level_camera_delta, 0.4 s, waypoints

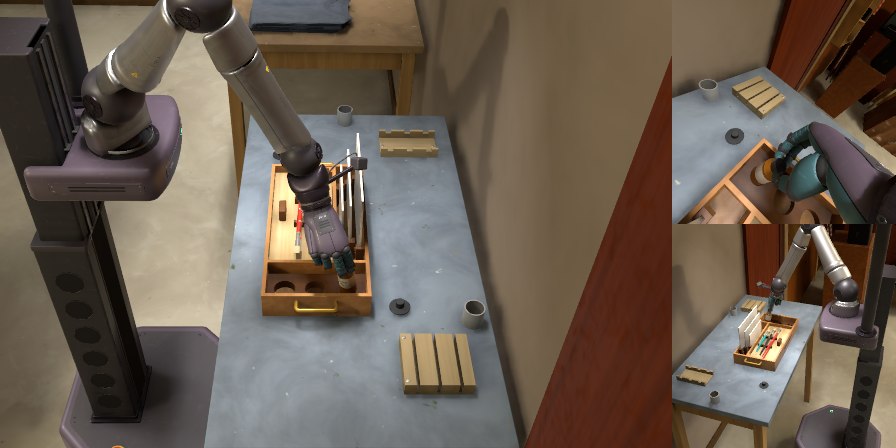R 33 996 982, 18 97 14, 27 9 -96, 13, tips 15 31 124, 24 61 125, 7 57 125, -10 43 55, -22 42 51. Base. Camera 1108, 1 67 74, 100 -2 0

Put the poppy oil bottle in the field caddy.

R501505501496500504487t501513497i499492498m500495498r500500500l500500500 B500500500
